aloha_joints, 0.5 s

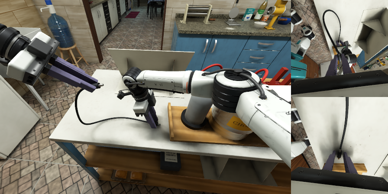R joints 82 2 -101 59 -95 96 -12, 498 -80 18, -12 -33 -94, 94 -34 0, 33. L joints 110 59 -100 101 -45 63 115, 471 131 283, 6 -71 -70, 98 -9 18, 17. Torso joints 334. Base. Head -5 44. Camera 152 -7 527, 72 -6 -70, -9 -100 0
[1.914, 1.032, -1.743, 1.759, -0.792, 1.099, 2.011, 0.13, 1.432, 0.034, -1.760, 1.029, -1.665, 1.680, -0.210, 0.25, 0.334, 0.000, 0.000, 0.000, -0.087, 0.769]

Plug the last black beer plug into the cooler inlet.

[1.914, 1.032, -1.743, 1.759, -0.792, 1.099, 2.011, 0.00, 1.430, 0.033, -1.762, 1.030, -1.667, 1.677, -0.215, 0.00, 0.334, 0.000, 0.000, 0.000, -0.085, 0.769]
